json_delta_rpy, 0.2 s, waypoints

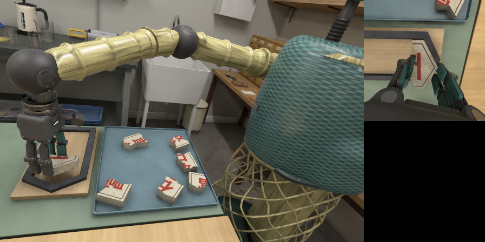R 796 395 904, 0 0 -100, -5 100 0, 49. Camera 506 764 1306, -3 -87 -49, -98 -8 21

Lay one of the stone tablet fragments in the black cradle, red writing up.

{"arm": {"position": {"x": -0.1, "y": -2.7, "z": -2.3}, "rotation": {"roll": 0.0, "pitch": 0.0, "yaw": -0.5}, "grip": 0.32}}
